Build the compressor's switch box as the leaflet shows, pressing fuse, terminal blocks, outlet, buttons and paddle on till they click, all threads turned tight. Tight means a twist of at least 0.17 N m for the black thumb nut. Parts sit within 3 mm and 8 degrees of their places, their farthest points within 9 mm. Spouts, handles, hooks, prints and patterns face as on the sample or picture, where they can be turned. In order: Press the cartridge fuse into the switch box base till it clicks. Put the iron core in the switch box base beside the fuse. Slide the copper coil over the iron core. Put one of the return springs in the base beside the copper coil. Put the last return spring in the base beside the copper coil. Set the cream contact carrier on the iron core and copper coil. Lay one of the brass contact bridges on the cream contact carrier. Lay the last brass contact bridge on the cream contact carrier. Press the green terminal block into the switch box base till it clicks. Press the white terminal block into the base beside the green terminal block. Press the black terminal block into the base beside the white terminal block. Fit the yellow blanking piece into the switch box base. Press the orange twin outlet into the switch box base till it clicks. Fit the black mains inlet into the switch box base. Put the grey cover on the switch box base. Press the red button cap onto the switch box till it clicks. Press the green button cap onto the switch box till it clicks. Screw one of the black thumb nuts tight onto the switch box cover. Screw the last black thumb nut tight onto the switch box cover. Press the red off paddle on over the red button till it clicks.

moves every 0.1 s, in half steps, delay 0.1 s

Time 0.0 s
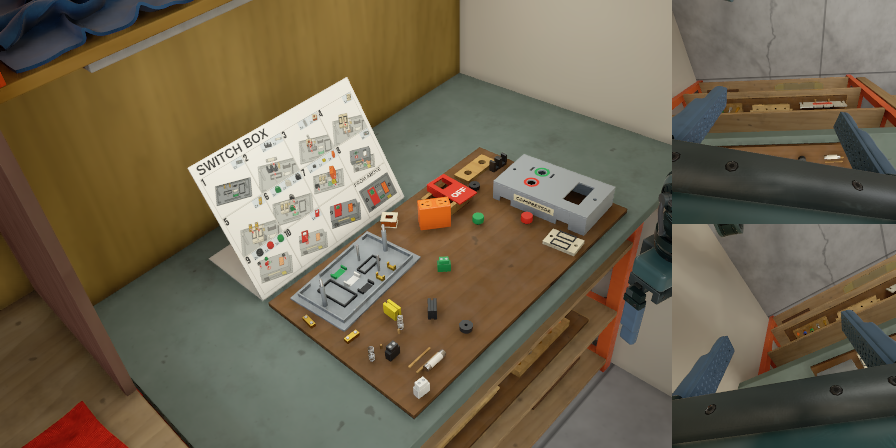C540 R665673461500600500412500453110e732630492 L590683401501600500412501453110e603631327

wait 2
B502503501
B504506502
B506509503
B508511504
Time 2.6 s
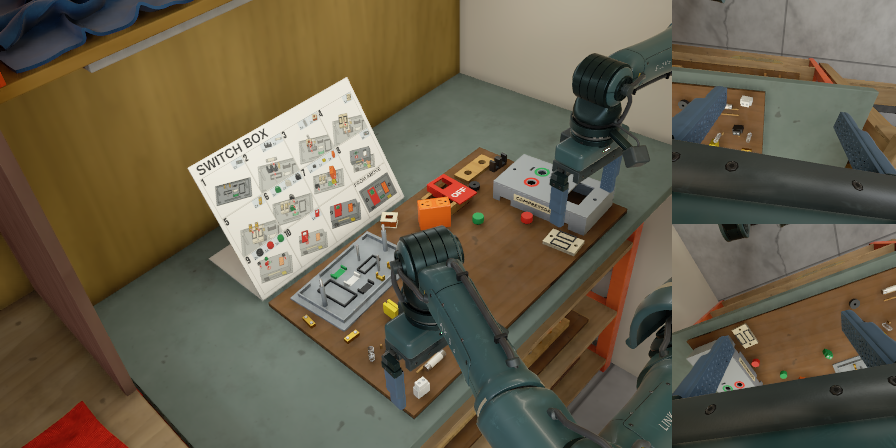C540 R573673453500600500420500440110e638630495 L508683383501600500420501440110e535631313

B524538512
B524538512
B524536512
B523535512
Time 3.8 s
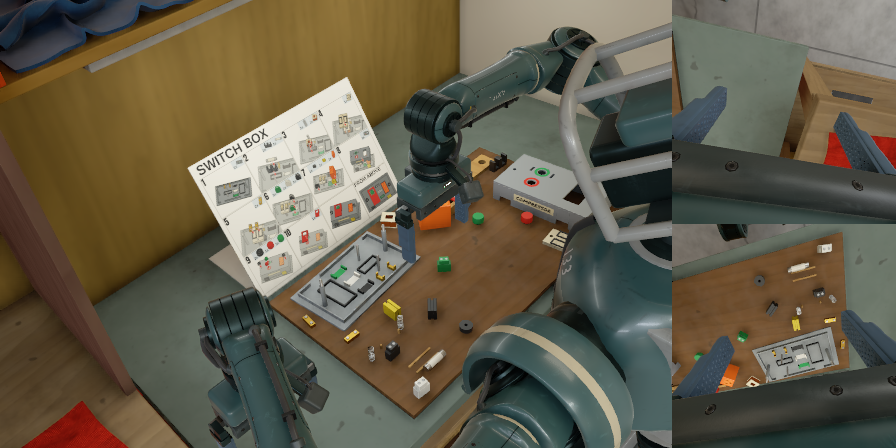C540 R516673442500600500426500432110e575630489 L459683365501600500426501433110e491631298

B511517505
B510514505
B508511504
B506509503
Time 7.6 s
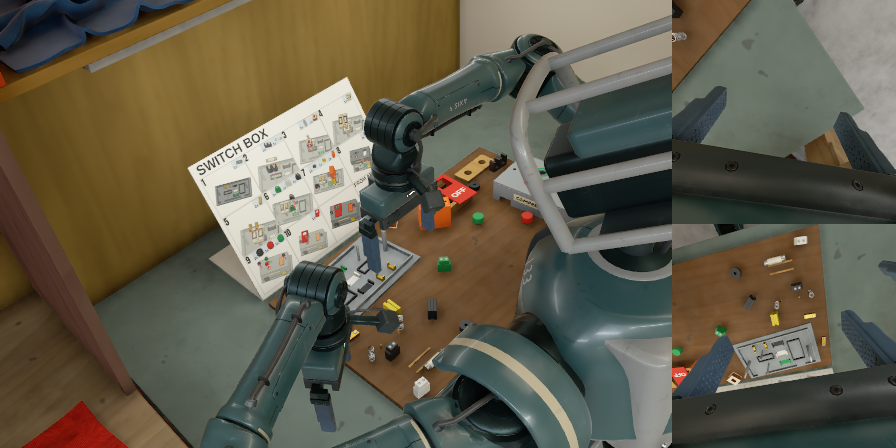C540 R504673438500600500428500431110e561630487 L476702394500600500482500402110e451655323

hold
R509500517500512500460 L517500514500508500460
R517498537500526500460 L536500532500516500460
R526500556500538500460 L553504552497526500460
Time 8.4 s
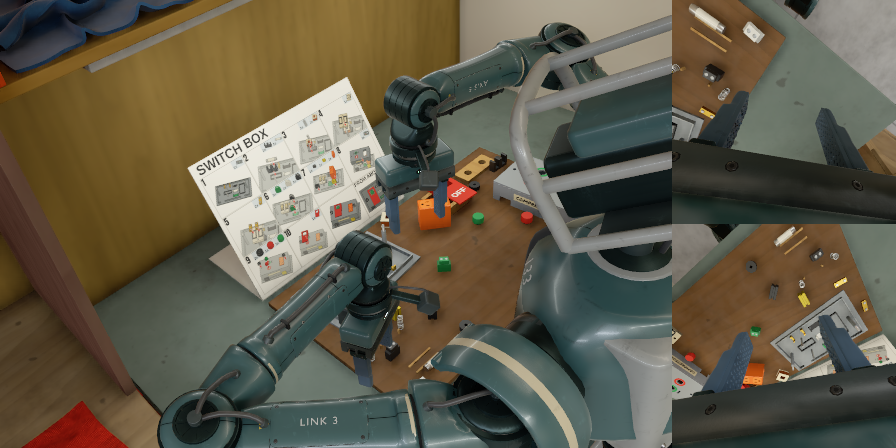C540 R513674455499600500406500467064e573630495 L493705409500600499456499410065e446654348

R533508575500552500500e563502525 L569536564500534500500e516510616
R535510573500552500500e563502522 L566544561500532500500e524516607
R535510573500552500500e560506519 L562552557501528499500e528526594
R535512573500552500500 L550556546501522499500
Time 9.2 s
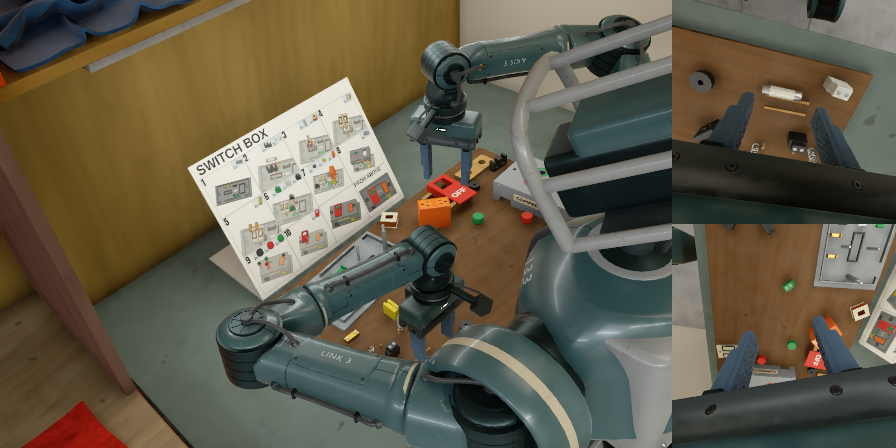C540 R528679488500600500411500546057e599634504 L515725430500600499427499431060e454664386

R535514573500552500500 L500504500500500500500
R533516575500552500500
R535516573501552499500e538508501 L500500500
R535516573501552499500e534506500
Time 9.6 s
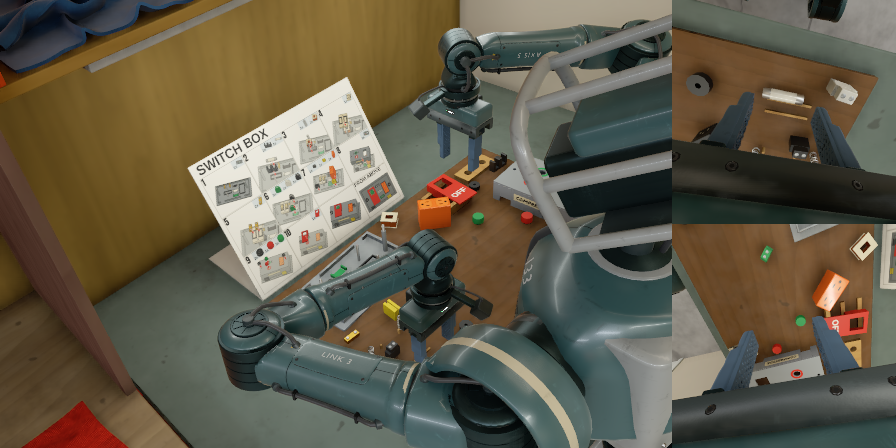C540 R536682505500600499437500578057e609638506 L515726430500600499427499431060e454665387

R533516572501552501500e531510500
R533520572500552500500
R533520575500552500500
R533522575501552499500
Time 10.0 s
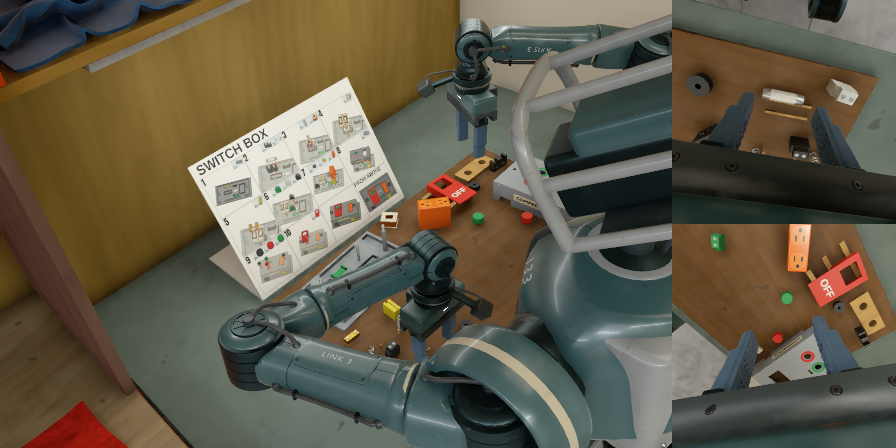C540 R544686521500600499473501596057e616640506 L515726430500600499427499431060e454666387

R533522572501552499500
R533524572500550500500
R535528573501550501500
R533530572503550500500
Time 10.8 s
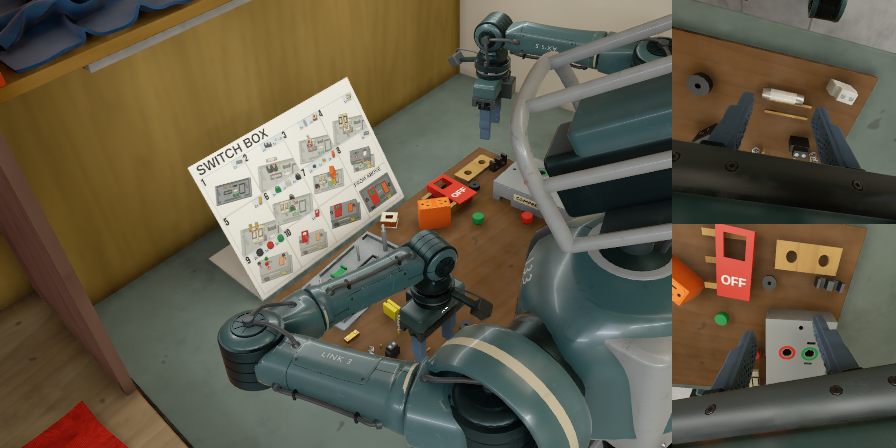C540 R560699553500600499550501587057e619647507 L515726430500600499427499431060e454665387

R528550563501544501500
R523556551501536501500
R517556537500526500500
R510546521500514500500
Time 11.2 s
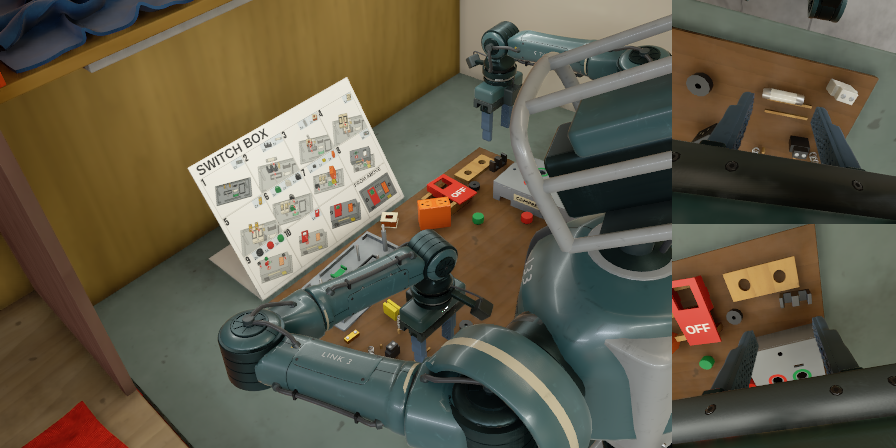C540 R566712566500600499575501566057e613652508 L515726430500600499427499431060e454666387

R504534510503506500500
R500518503
R500506500
R500502500500500500500
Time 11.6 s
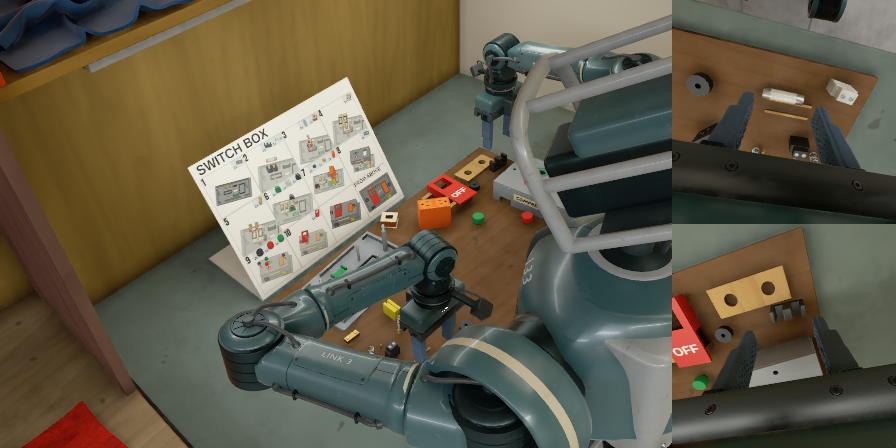C540 R566717567500600500577500564057e613654508 L515726430500600499427499431060e454666387

R500500500
L500502500
L500518500
L499534501503500500500
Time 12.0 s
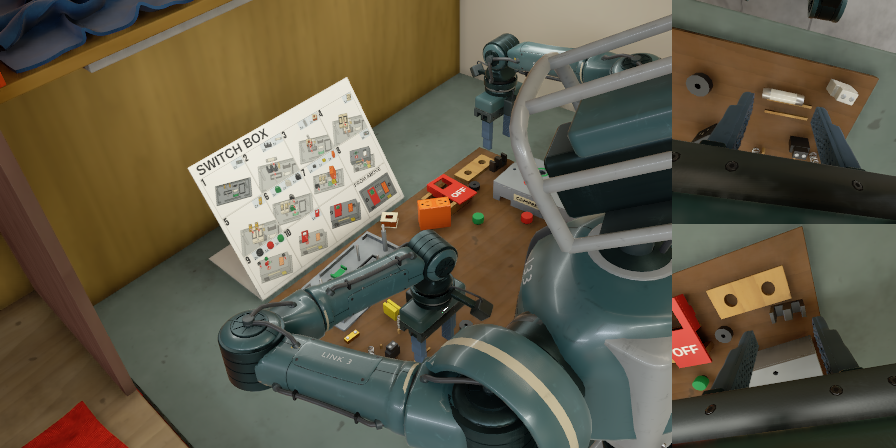C540 R566717567500600500577500564057e613654508 L515728430500600499427499431060e454666387

L499538501
L500532500
L500518500
L500506500
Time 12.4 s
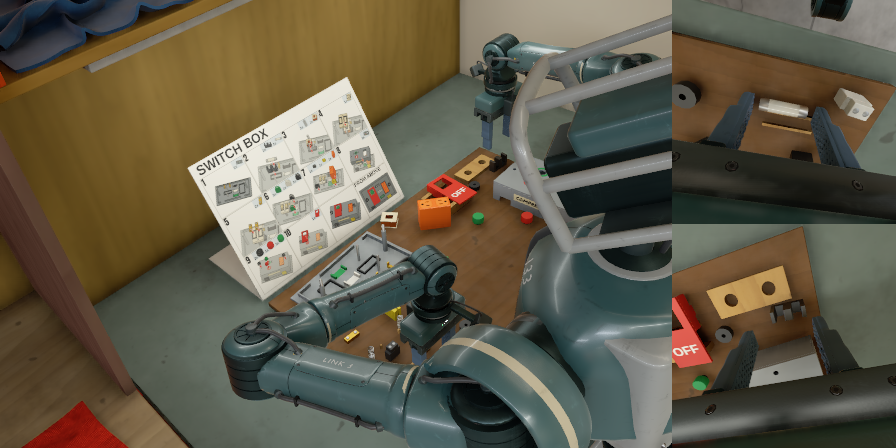C540 R566717567500600500577500564057e613654508 L515735430500600500427500431060e454670386

hold
hold
L500500500500500500480
hold
hold
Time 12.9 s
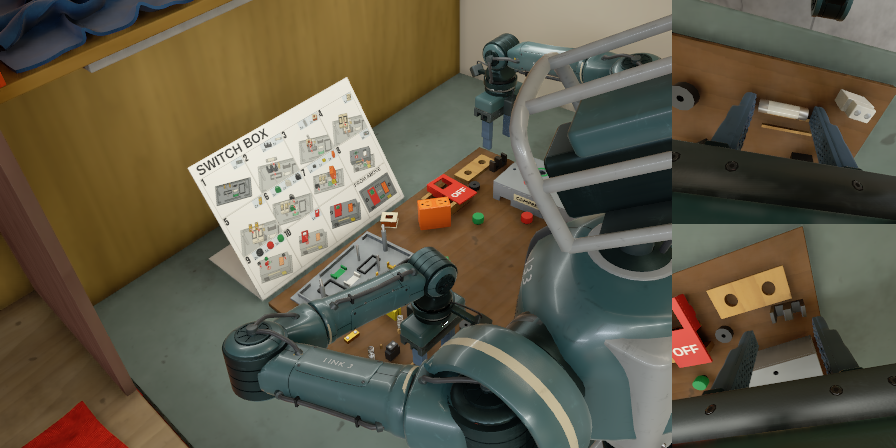C540 R566717567500600500577500564057e613654508 L515735430500600500427500431052e454670386

hold
hold
hold
L499490504500500500490
L497470509
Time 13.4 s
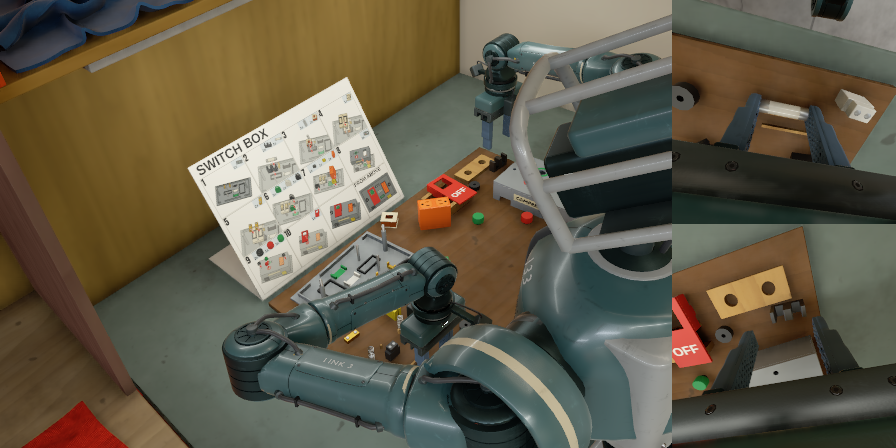C540 R566717567500600500577500564057e613654508 L515735430500600500427500431047e454670386

L490460530500498500500
L481460560500496500500
L473468585500496500500e517472537
Re500498500 L467476597500496500500
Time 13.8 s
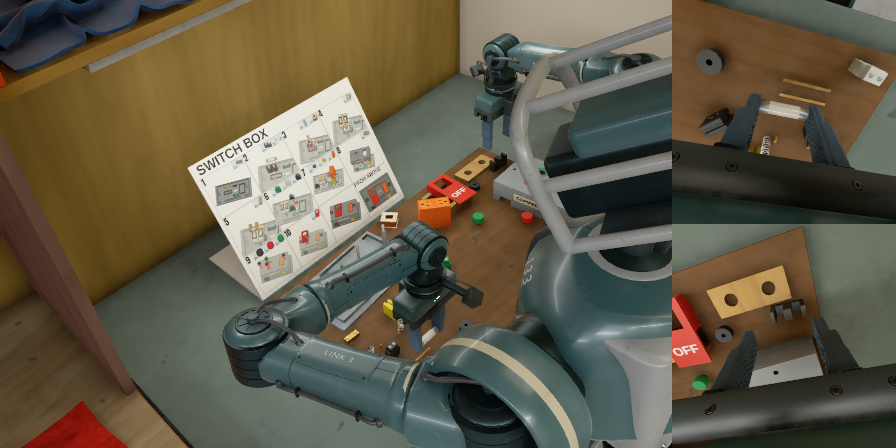C540 R566717567500600500577500564057e613655508 L511726442500600500429500430046e456665391

L466484601500496500500
L464492602501496501500
L464500602501496501500
L466502604501494501500
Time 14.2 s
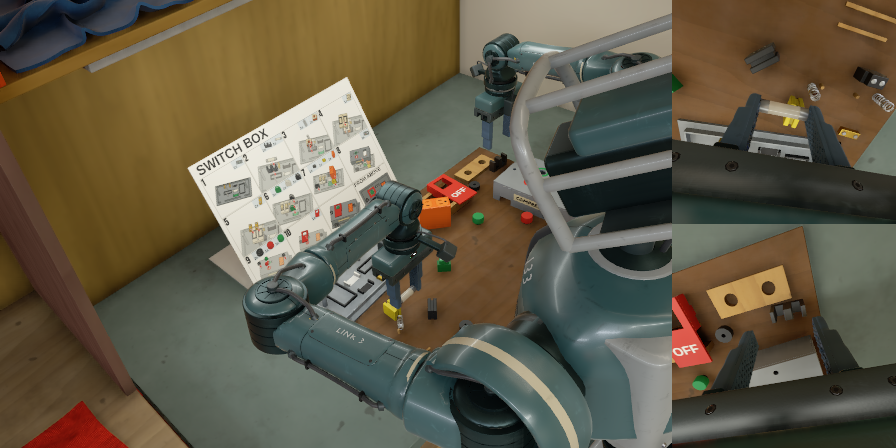C540 R566717567500600500577500564057e613654508 L504723462501600499431500428046e461663399

L469508595
L473514582501496501500
L478518560
L486520537
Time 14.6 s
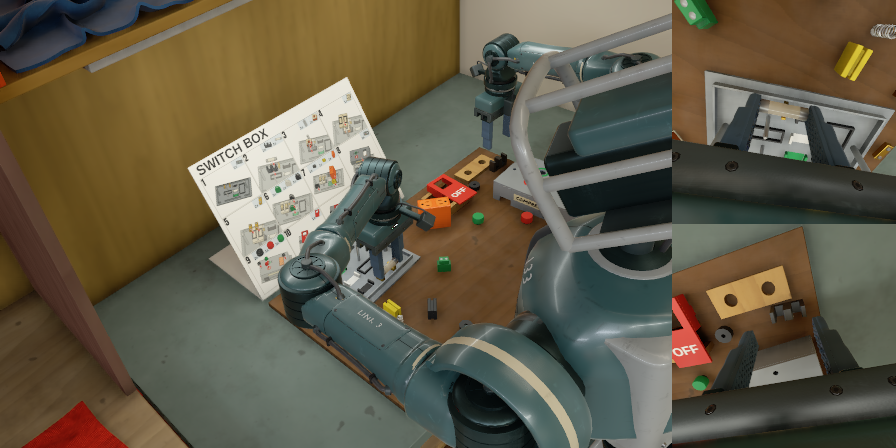C540 R566717567500600500577500564057e613654508 L497726482501600499434500425046e474665412

L493518518
L499510507
hold
L500500500
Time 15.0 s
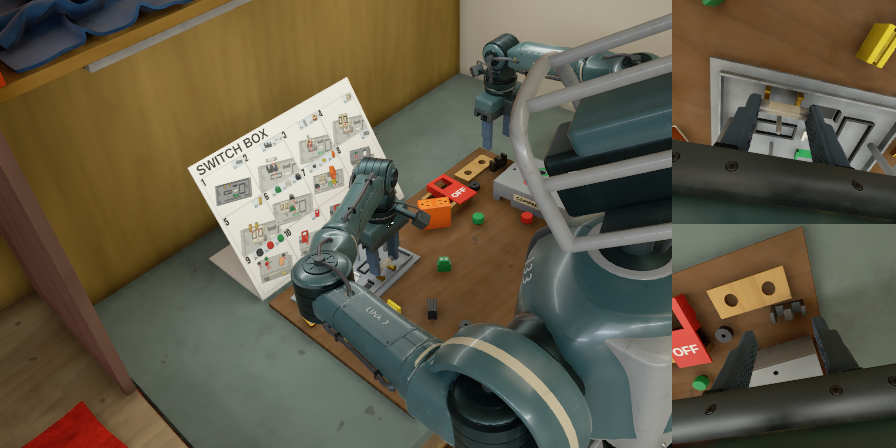C540 R566717567500600500577500564057e613654508 L497728485500600500433500425046e476667413

hold
R503510500 L500502500
R506530503499500499500 L501504499500498500500
R506548503 L503508500
R504558501 L501510501
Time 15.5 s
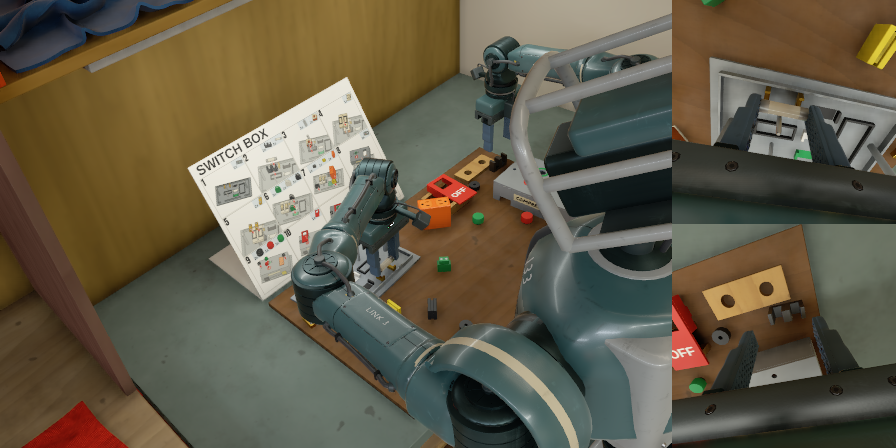C540 R567720567500600500577500564057e612655509 L497728485500600500434500425046e476667413

R504556501 L501512501
R501544501 L500514500
R500526500 L499518499
R499512499 L499526499
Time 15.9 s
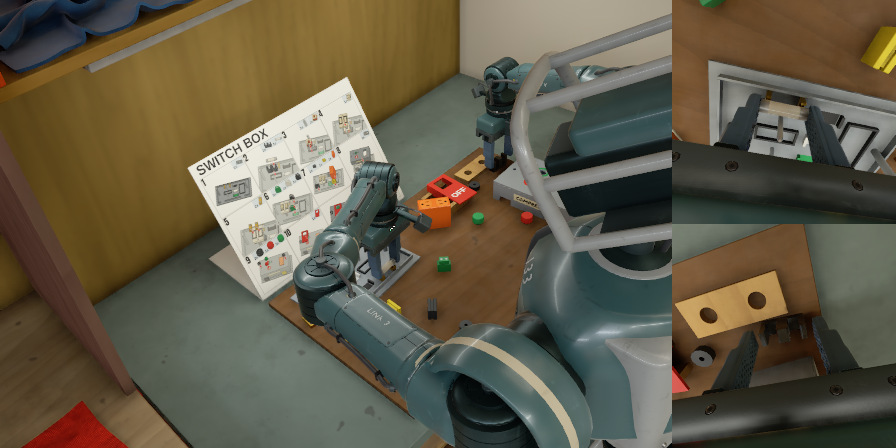C540 R568732568501600500577500564057e611661509 L497730485500600500434500425046e476668413

L499532499
L499538499
L500542497
R499504504
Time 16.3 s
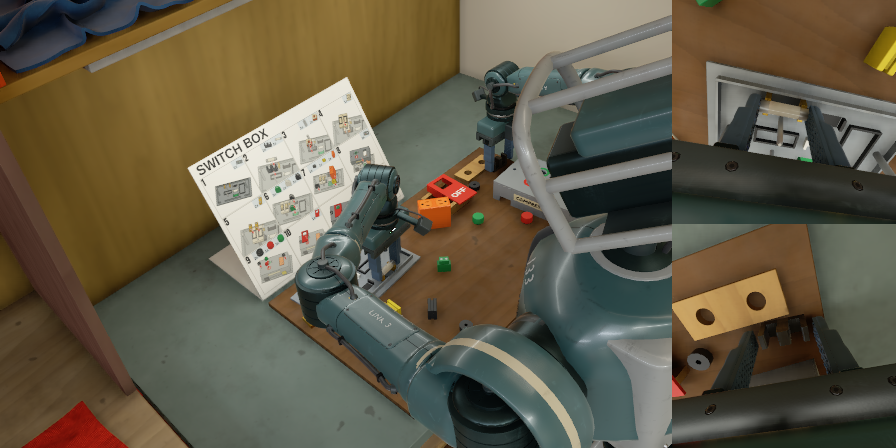C540 R568733567500600500577500564057e610661509 L497731485500600501434500425046e477669414

L500536497
L499526499
L499516499
L499506499
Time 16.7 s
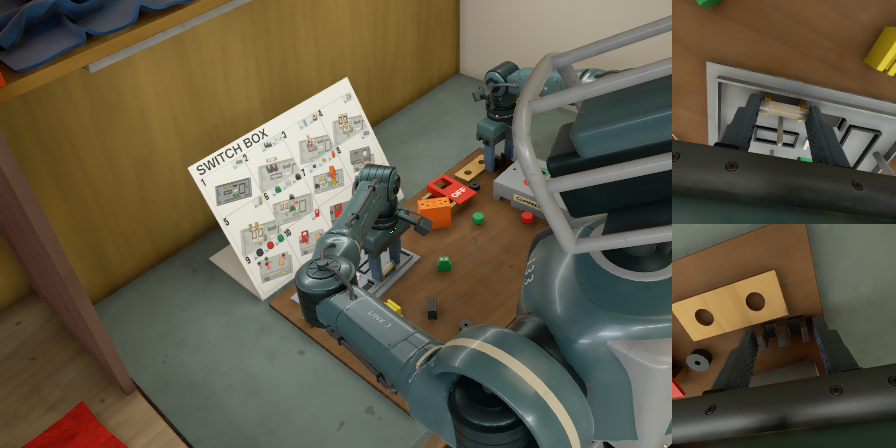C540 R568733567500600500577500564057e610661509 L497731485500600501434500425046e477669413

L499502499
L499500499
hold
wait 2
R500500500500500500484 L499500499500500500510
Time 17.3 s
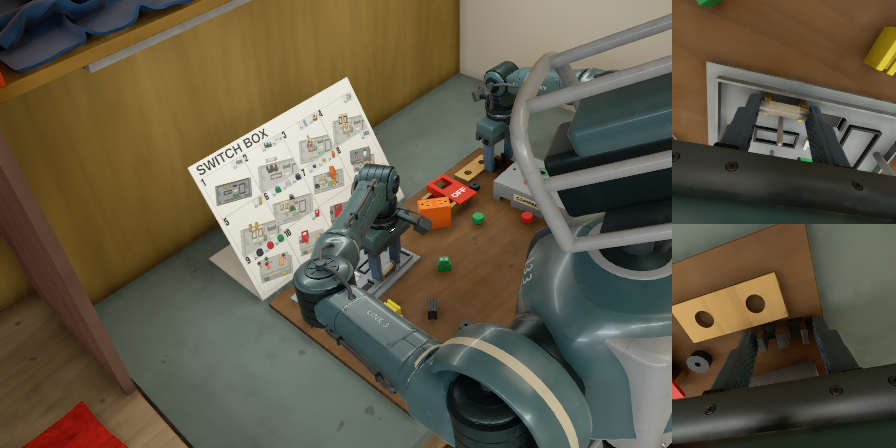C540 R568733568500600500577500564057e611661509 L497731485500600500434500425046e476669413

L499500499500500500507
hold
hold
R499498499 L503496500
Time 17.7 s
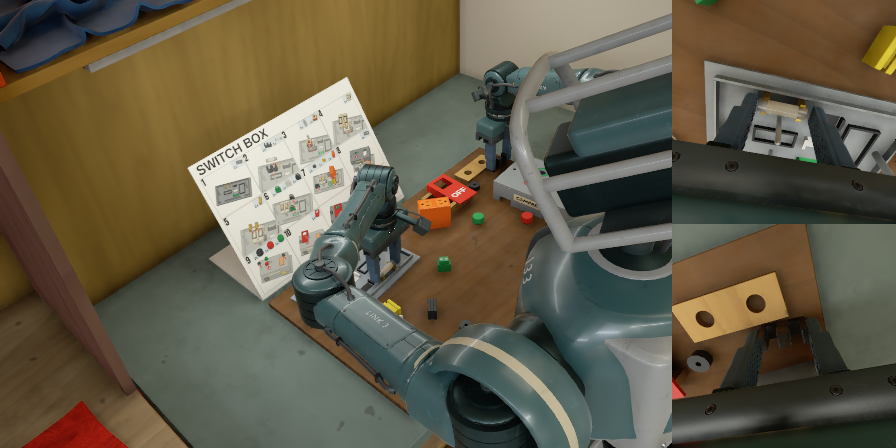C540 R568733568500600500577500564044e611661509 L497731485500600500434500425053e476669413

R494480494 L501476499e497480503
R489458489500500500495 L496452493
R471442472500498500500 L480438472500498500500
R451436453 L467434448
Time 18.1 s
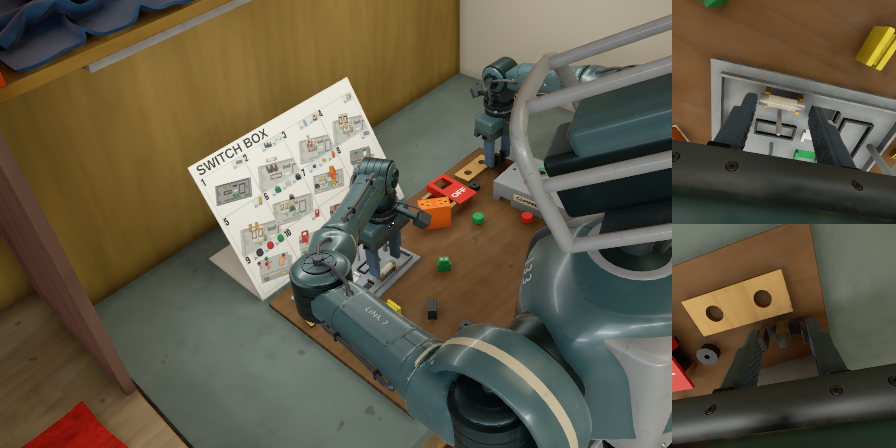C540 R566729566500600500577500564044e612659509 L497726484500600500434500425053e475665412

R437444439500496500500 L454442430499496499500
R431454433e490470499 L447454417499496499500e431474424
R428464430499496499500e479472499 L442466413500496500500e440478416
R426470427499496499500 L441472412500496500500e444486412
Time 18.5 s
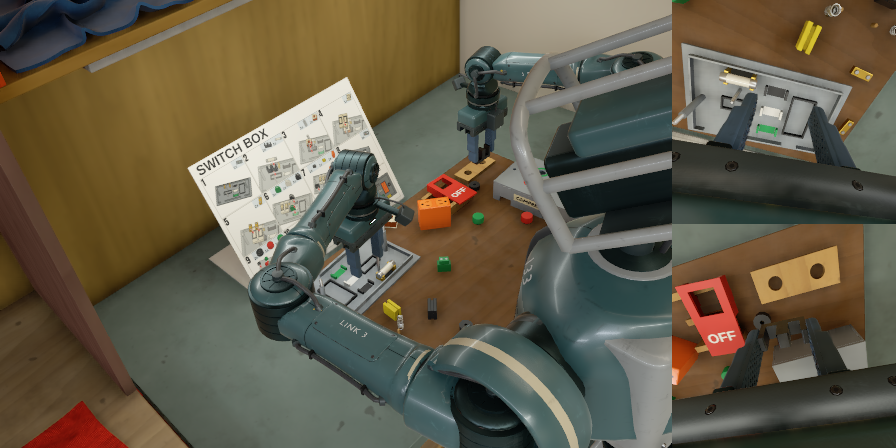C540 R554717554500600500575500566044e612652508 L487713470501600500436501423053e462659399

R423476427499496501500 L441476409499496499500e451492407
R423480427499494501500 L442480410497496500500e461488409
R424484426500494500500 L441484409497496500500
R424484426500496500500 L444486412499496499500
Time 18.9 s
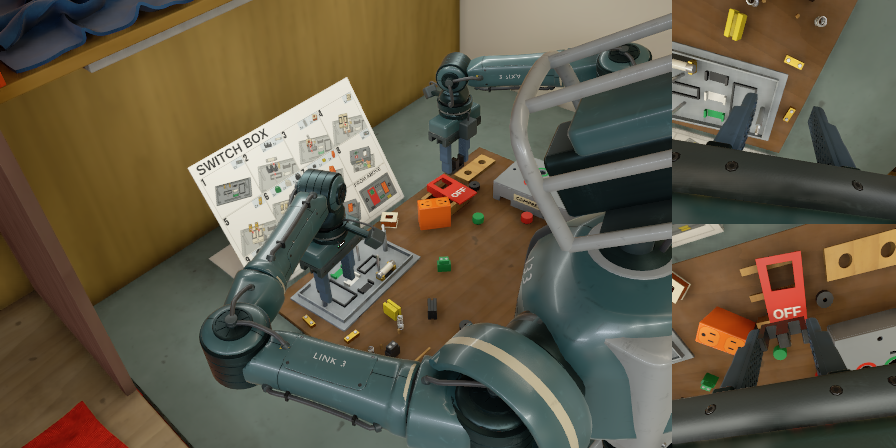C540 R534711536501600500572500569044e602648508 L473707447500600500438500421053e449656373

R423488425500496500500 L450490420500496500500
R424492426500496500500e438484489 L457496433499496501500
R423496427499496501500 L467500451
R423498427499496501500 L478504468
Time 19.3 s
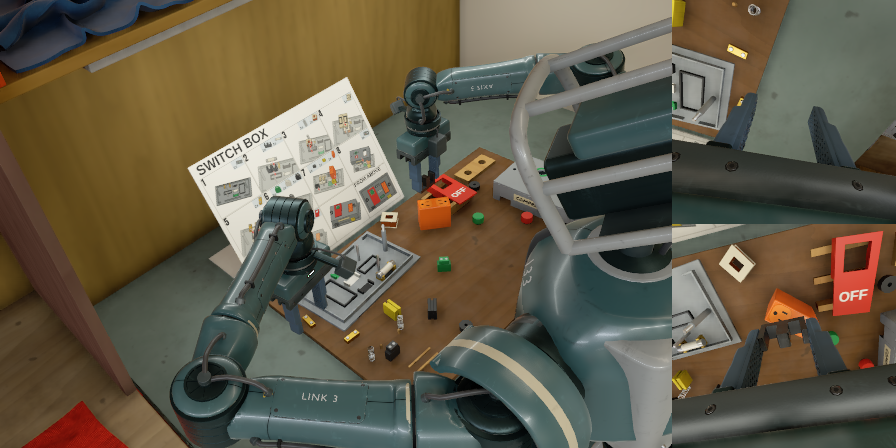C540 R519708522501600500571499571044e592646506 L463705432500600500441500419053e446656359

R424504426500496500500 L490504485
R423506427500494500500
R424512429
R430520432501496501500
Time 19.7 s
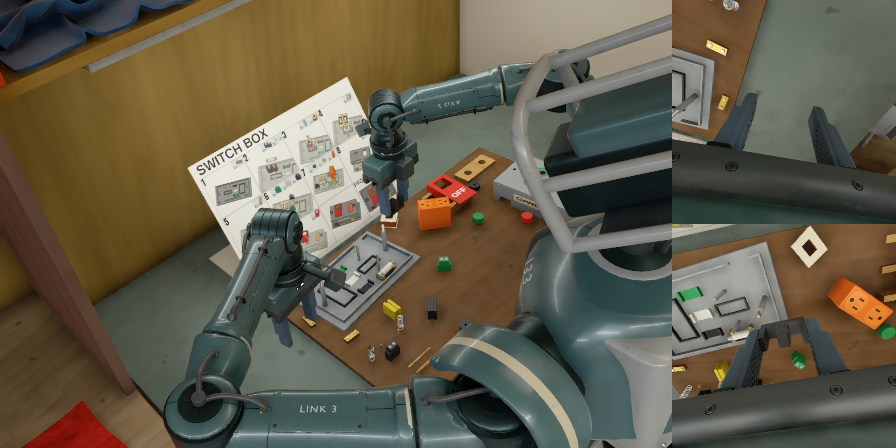C540 R500709504501600500568500574044e572647500 L460706428500600500441500419053e446656355

R446532447501496501500
R464542468
R484556485
R496564496
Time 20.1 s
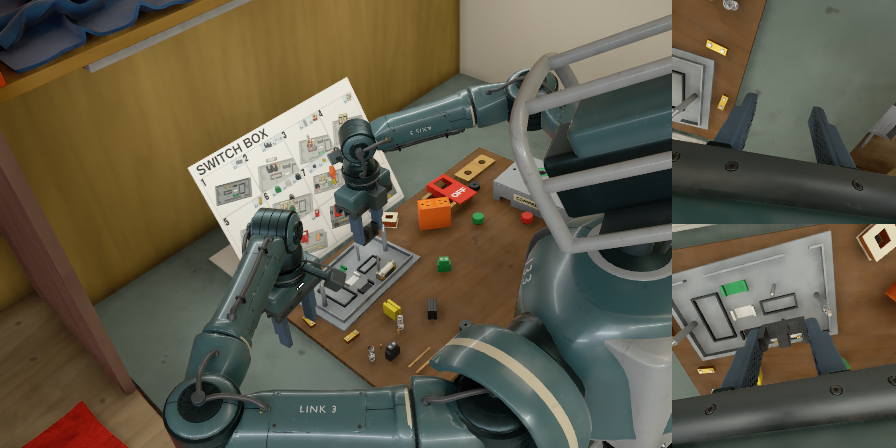C540 R490716494501600500566499575044e563650495 L460706428500600500441500419053e446656355

R501554501
R501536501
R500516500
R501506499
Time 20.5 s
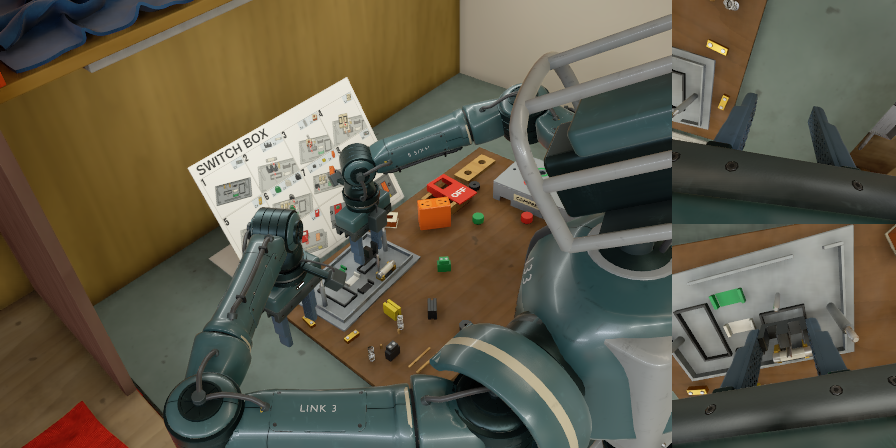C540 R489727493500600500566500575044e562656495 L460706428500600500441500419053e446656355

hold
hold
R499508501
R496516501500498500500
